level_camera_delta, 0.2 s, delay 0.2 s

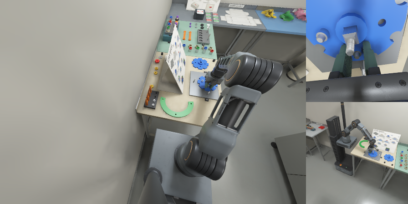R 402 594 478, 0 100 -2, 97 0 -24, 24. Base. Head 12 60. Camera 641, 0 87 50, 100 0 0

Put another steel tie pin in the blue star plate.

R492483492500503496507 B500500500
